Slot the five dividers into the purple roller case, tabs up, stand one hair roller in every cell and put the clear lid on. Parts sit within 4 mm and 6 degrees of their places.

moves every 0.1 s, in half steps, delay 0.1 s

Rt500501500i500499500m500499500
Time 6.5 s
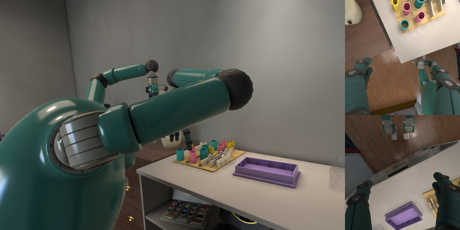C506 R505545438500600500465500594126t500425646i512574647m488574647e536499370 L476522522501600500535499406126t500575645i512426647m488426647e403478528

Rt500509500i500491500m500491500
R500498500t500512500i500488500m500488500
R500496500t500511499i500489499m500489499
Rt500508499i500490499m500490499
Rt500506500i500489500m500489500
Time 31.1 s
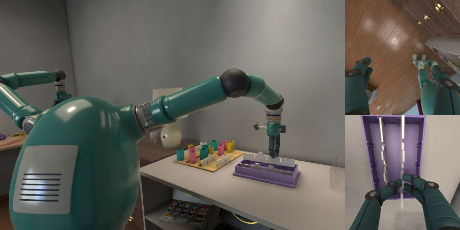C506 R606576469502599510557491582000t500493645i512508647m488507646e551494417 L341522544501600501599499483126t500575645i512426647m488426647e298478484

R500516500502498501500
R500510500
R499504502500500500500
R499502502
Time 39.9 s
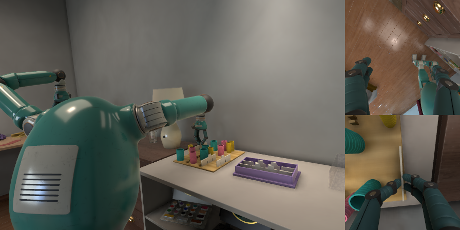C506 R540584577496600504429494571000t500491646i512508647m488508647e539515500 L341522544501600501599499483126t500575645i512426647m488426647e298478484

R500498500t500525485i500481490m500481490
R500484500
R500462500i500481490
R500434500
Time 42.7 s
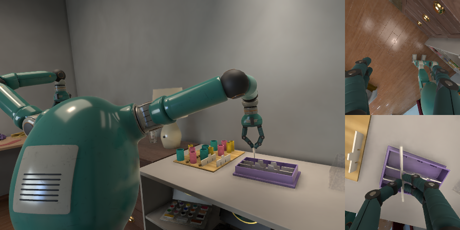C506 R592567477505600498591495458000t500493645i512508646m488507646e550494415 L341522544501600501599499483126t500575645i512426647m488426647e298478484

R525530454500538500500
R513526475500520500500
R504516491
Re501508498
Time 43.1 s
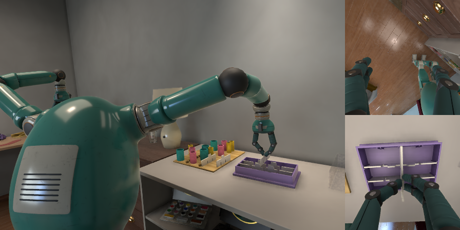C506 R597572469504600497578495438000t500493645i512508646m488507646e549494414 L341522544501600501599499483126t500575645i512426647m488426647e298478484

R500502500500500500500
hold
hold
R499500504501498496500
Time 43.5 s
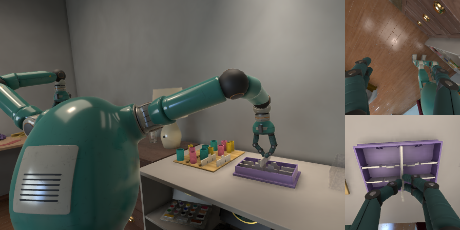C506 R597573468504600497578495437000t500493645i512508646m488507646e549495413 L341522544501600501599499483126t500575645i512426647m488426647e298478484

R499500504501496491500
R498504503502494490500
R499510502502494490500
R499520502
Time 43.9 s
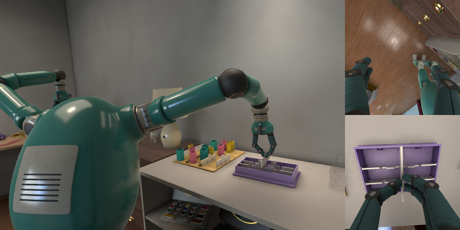C506 R597573469510599499579491440000t500493645i512508646m488507646e548494411 L341522544501600501599499483126t500575645i512426647m488426647e298478484

R500530500500500497500
R502536501
R500536500
R500536500i500480489
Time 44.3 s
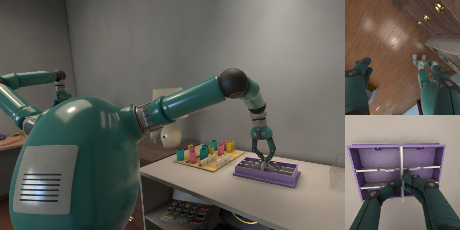C506 R597580469512599498579489440000t500493645i512508646m488507646e549495413 L341522544501600501599499483126t500575645i512426647m488426647e298478484

R500534500
R500524500
R500514500
hold
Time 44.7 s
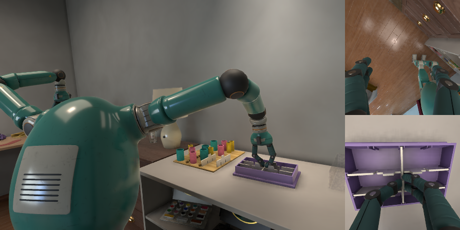C506 R597584470512599499579489440000t500493645i512508646m488507646e550495415 L340522544501600501599499483126t500575645i512426647m488426647e298478484

hold
hold
R498506499t500512494i500489495m500490496
R500502500t500499500i500499500m500499500
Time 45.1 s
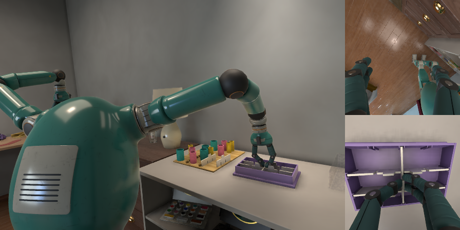C506 R597584470512599499579489440000t500493644i512509646m488508646e550495415 L340522544501600501599499483126t500575645i512426647m488426647e298478484

R500498500t500498500i500501500m500501500
R499494502t500498500i500502500m500502500
R499490502t500497500i500503500m500503500
R499484502t500495500i500505500m500505500
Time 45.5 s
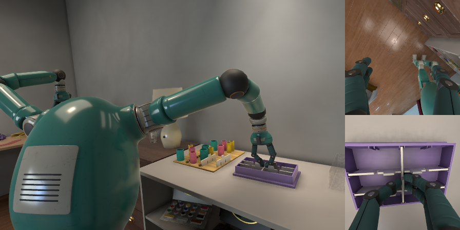C506 R597583470512599499580489440005t500489645i512511647m488511647e550495415 L341522544501600501599499483126t500575645i512426647m488426647e298478484

R495466504t500495501m500505500
R486452512t500496501e493500485
R466458535500504503500e500502497
R442476557499506504500e507500515
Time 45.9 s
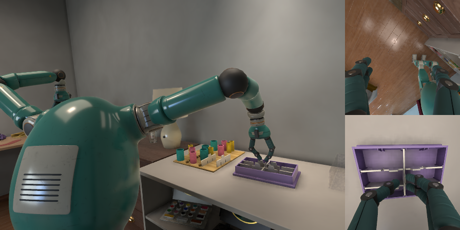C506 R592575475511599499579490439013t500485646i512515647m488515647e549494413 L341522544501600501599499483126t500575645i512426647m488426647e298478484

R423490575499508504500t500499500e514500532
R413498585499510504500e519504543
R408500589500510507500
R409502587500508507500
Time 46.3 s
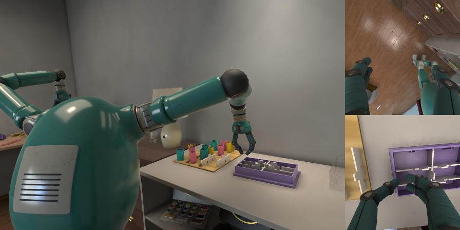C506 R575574490508600497575493434014t500484646i512515647m488515647e553495422 L341522544501600501599499483126t500575645i512426647m488426647e298478484

R416502580498508506500
R426502570499508504500
R448500549500506503500
R474500526
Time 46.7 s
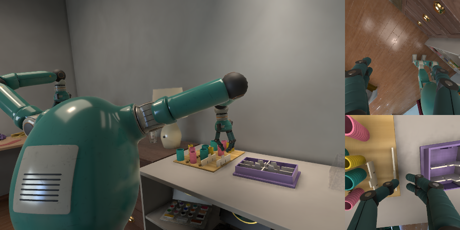C506 R559574505505600496572494430014t500484646i512515647m488515647e556497434 L341522544501600501599499483126t500575645i512426647m488426647e298478484

R490500510
hold
hold
hold
R501504498
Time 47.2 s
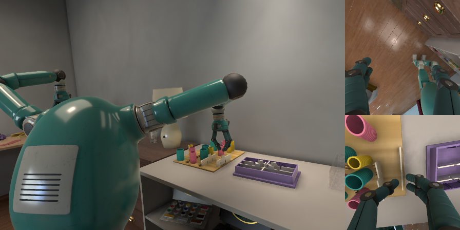C506 R558574506504600496572494430014t500484646i512515647m488515647e556497435 L341522544501600501599499483126t500575645i512426647m488426647e298478484

R503510500499500502500
R503522500
R502534501
R502540501
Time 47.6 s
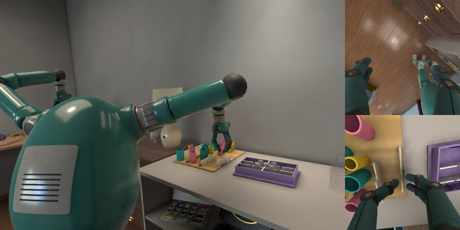C506 R558580506503600496572494430014t500484646i512515647m488515647e557497437 L341522544501600501599499483126t500575645i512426647m488426647e298478484

R502540501t500505500i500495500m500496500
R500528500i500494500m500495500
R500514500t500506500i500494500m500495500
R500504500t500506500i500494500m500495500
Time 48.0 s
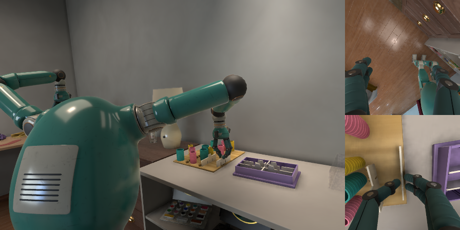C506 R559584506504600496572494430005t500489646i512510647m488511647e557498439 L341522544501600501599499483126t500575645i512426647m488426647e298478484

Rt500505500i500494500m500495500
Rt500500499i500499500m500495500
Rt500506497i500495497m500496498
Rt500517491i500487493m500489494
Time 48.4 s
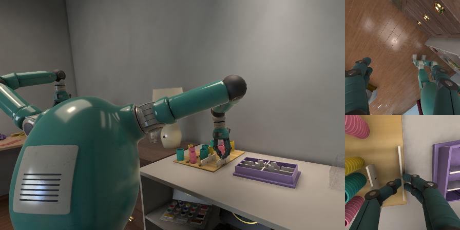C506 R559585506504600496572495430000t500491646i512507647m488508647e557498439 L341522544501600501599499483126t500575645i512426647m488426647e298478484

Rt500525486i500481490m500484491
R500498500t500526484i500480489m500482490
R501484498t500525485
R503466495
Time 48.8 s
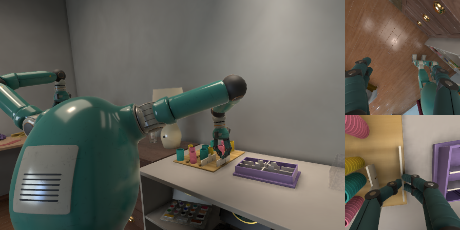C506 R559583506504600496572494430000t500493645i512507646m488508646e557498438 L341522544501600501599499483126t500575645i512426647m488426647e298478484

R517444483
R534434465500496500500
R558452438500494500500e486492434
R579480419502492501500e482496428
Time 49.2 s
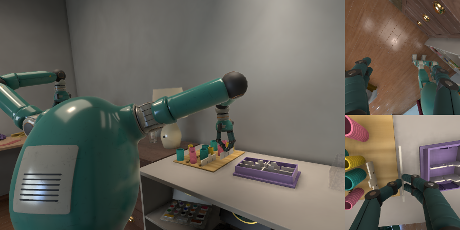C506 R566572499504600496573495432000t500493645i512507646m488508646e555496428 L341522544501600501599499483126t500575645i512426647m488426647e298478484

R588496410500490503500e480496435
R585502411499490502500
R567504430
R546506452500496500500
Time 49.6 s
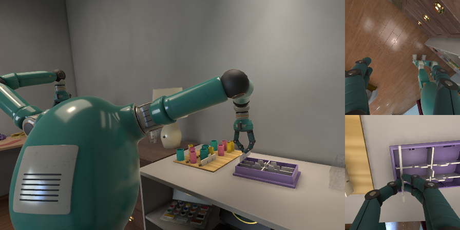C506 R583572481503600497577496436000t500493645i512507646m488508646e551495417 L341522544501600501599499483126t500575645i512426647m488426647e298478484

R525504476
R509502491500498497500
hold
hold
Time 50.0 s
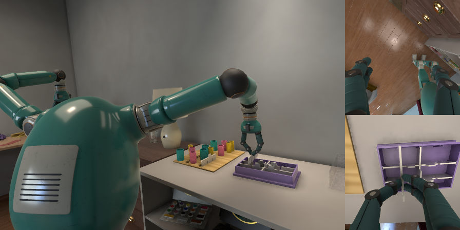C506 R586572478504600497578495438000t500493645i512507646m488508646e550494415 L341522544501600501599499483126t500575645i512426647m488426647e298478484

hold
R498500499501500496500
R497500500501500491500
R496504499502502490500
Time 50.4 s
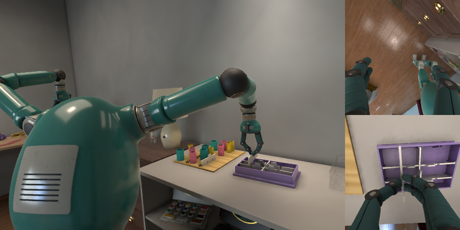C506 R586572478508600498578493438000t500493645i512507646m488508646e550494414 L341522544501600501599499483126t500575645i512426647m488426647e298478484

R497510498501502491500
R498522499
R498532499501500498500
R500536500
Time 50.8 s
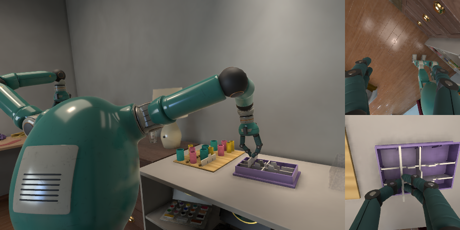C506 R586577478511599499577491437000t500493645i512507646m488508646e549494414 L341522544501600501599499483126t500575645i512426647m488426647e298478484

R500536500
R500536500
R501534498
R501524498e505508506
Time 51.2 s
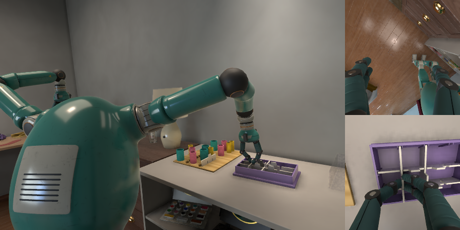C506 R586584478511599499577491437000t500493645i512507646m488507646e550494417 L341522544501600501599499483126t500575645i512426647m488426647e298478484

R500514497e503508500
hold
Rt500523486i500479489
hold
hold
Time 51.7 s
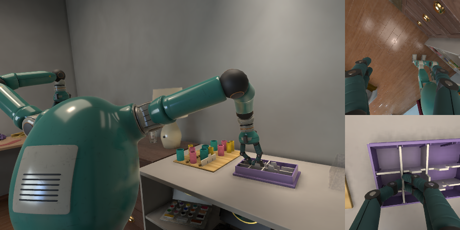C506 R586584478511599499577491437000t500493644i512507646m488508645e551495416 L340522544501600501599499483126t500575645i512426647m488426647e298478484

R500508500t500512494i500489495m500490496
R500502500t500500501i500499500m500499500
R500498500t500499500i500501500m500501500
R500494500t500498500i500502500m500502500
R500488500t500497499i500503499m500503499
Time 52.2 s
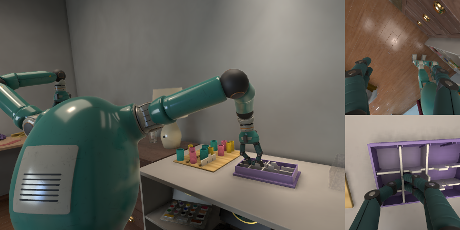C506 R586584478511599499577491437002t500491645i512510647m488510646e551495416 L341522544501600501599499483126t500575645i512426647m488426647e298478484

R500480500t500495500i500506500m500505500
R494460505502500501500t500495500i500505500
R481444516502500504500m500503501
R457454536506502512500t500498501
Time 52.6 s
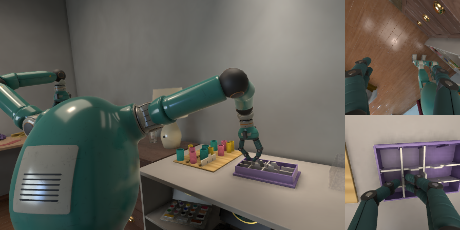C506 R583575480509600500577493437012t500485645i512515647m488515646e549494414 L341522544501600501599499483126t500575645i512426647m488426647e298478484

R434476559512502518500i500499500m500501501
R417492576515502523500i500499500m500500501e513514519
R408498585517504524500m500499500
R403502586519504525500
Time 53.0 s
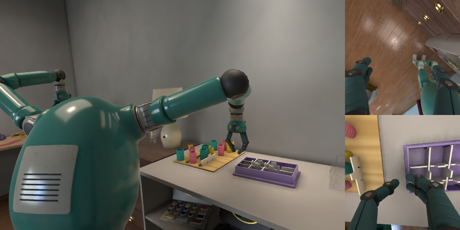C506 R567572494495599510576511435013t500484646i512514647m488515647e552496418 L341522544501600501599499483126t500575645i512426647m488426647e298478484

R405502582518504527500
R411500577516504526500
R422502569514504522500
R447502548510502514500
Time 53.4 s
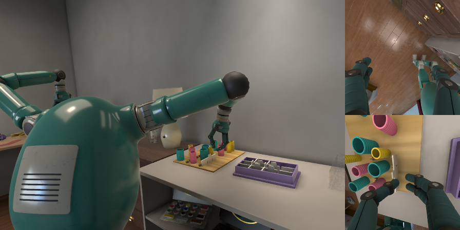C506 R547573511477595521570531435013t500484646i512514647m488514646e554497426 L341522544501600501599499483126t500575645i512426647m488426647e298478484

R473500525506500509500
R489500509
hold
hold
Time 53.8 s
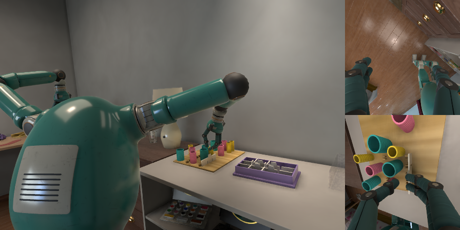C506 R543573514474594524568535436013t500484646i512514647m488514646e555497428 L341522544501600501599499483126t500575645i512426647m488426647e298478484

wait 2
R501504498
R501510498501502498500
R501524498
R501538498
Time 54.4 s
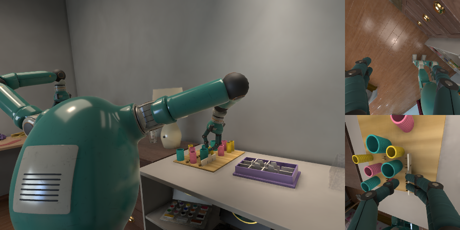C506 R544575514475594524568535436013t500484646i512514647m488514646e555497428 L341522544501600501599499483126t500575645i512426647m488426647e298478484

R501544498
R500542500t500505500i500496500m500496500
R500530500t500506500i500495500m500495500
R500516500t500506500i500495500m500495500
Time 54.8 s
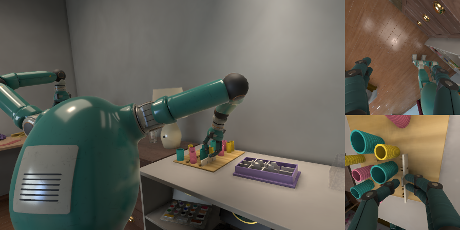C506 R544584514474594524568535436005t500489646i512511647m488511647e556497431 L341522544501600501599499483126t500575645i512426647m488426647e298478484

Rt500506500i500495500m500495500
Rt500501499i500495500m500495500
Rt500504498i500498499m500498499
Rt500506497i500498498m500498498
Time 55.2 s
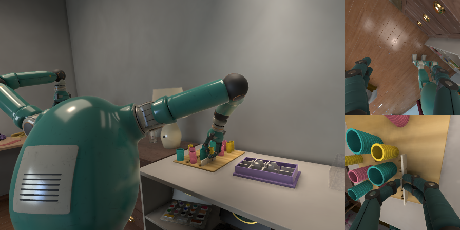C506 R544584514475594524568535436002t500490646i512508647m488508647e556497431 L341522544501600501599499483126t500575645i512426647m488426647e298478484

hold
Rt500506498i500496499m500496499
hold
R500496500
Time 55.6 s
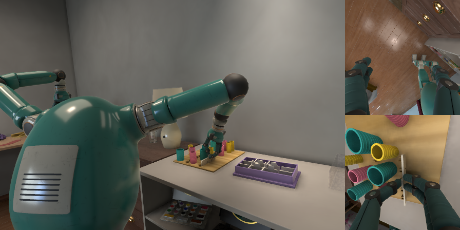C506 R544584514475594524568535436001t500491646i512509647m488509647e556497431 L341522544501600501599499483126t500575645i512426647m488426647e298478484

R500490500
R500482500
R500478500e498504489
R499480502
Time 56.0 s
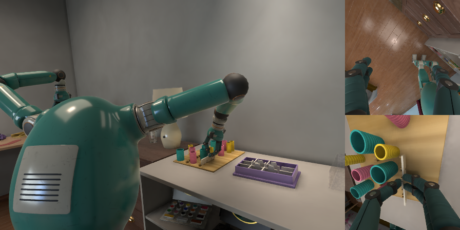C506 R544580514475594524568535436000t500492646i512507647m488509647e556497430 L341522544501600501599499483126t500575645i512426647m488426647e298478484

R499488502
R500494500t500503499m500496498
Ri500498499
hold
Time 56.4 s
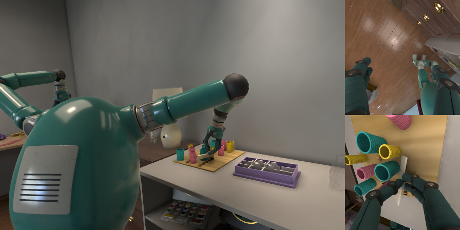C506 R544579514475594524568535436000t500493645i512507647m488508647e555498429 L341522544501600501599499483126t500575645i512426647m488426647e298478484

hold
R504484498502496501500t500507497i500495498m500493497
R510466493502488501500t500513494i500490496m500488495
R523444482502470504500t500517491i500487494m500484493
